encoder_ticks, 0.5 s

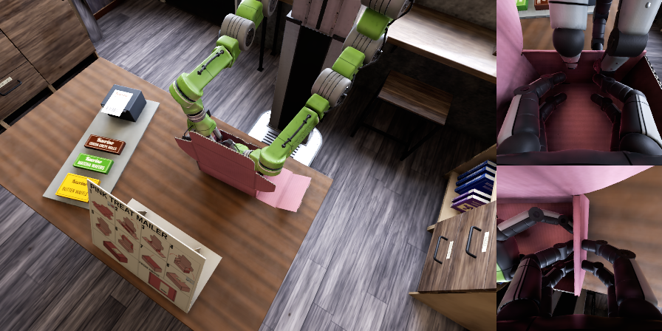R joints -4 -9 77 31 53 -119 130, 535 -114 67, 2 22 -98, 9 -97 -22, 3, tips 18 -10 141, 18 10 141, -18 9 141, -18 -10 143. L joints -9 0 54 27 83 -88 25, 541 -83 33, 5 -83 -56, -100 -7 0, 40, tips 18 28 146, 18 -28 147, -18 -28 147, -18 27 146. Torso joints 693. Base. Camera 899 242 880, -40 -21 -89, -52 85 3
2006,1940,2923,2405,2650,694,3532,3,18,-10,141,18,10,141,-18,9,141,-18,-10,143,1943,2046,2660,2354,2994,1046,2332,40,18,28,146,18,-28,147,-18,-28,147,-18,27,146,693,0,0,2048

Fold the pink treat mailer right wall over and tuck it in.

2008,1943,2922,2403,2655,694,3530,0,18,1,136,18,-5,134,-18,-5,135,-18,5,136,1940,2056,2640,2349,2992,1062,2317,41,18,28,146,18,-28,146,-18,-28,146,-18,29,147,693,0,0,2048
